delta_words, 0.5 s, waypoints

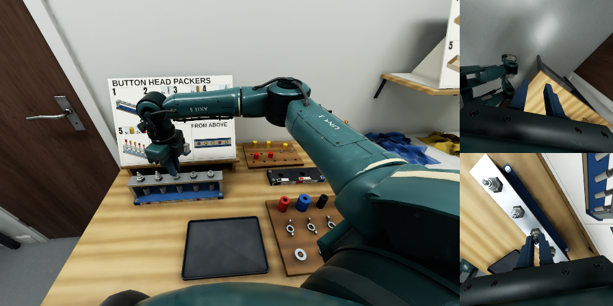R -174 372 375, 2 100 1, 32 -2 95, 10. L -436 256 7, -1 100 0, -50 0 86, 29. Base. Head -30 39. Camera 493, 0 63 78, 100 0 0

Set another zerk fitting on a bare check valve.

R down 2 tipaway 1 cw 20 close 4 B500500500
